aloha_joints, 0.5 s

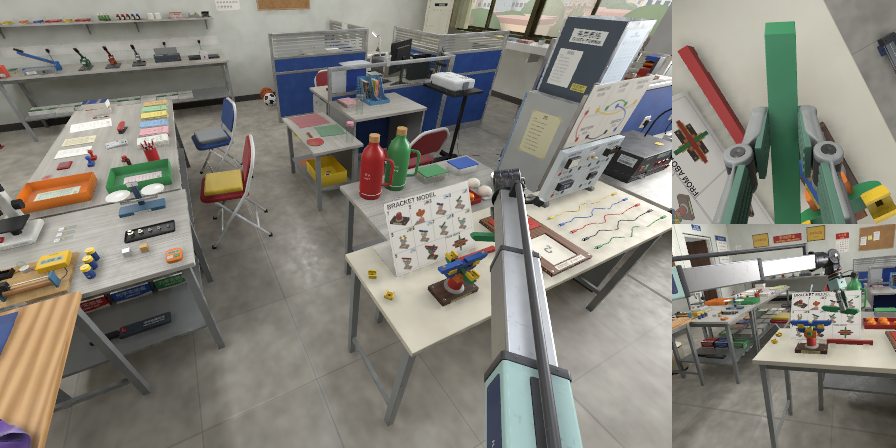R joints -4 92 240 228 -19 -86 -107, 1005 -10 239, 13 -32 -94, -93 -36 -1, 19. Torso joints 704. Base. Camera 33 206 926, 71 32 -63, 42 -91 0
[-0.066, 1.612, 0.240, 0.228, -0.331, -1.502, -1.866, 0.20, 0.704, 0.000, 0.000, 0.000]

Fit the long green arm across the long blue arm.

[-0.136, 1.608, 0.228, 0.217, -0.324, -1.745, -1.173, 0.00, 0.704, 0.000, 0.000, 0.000]
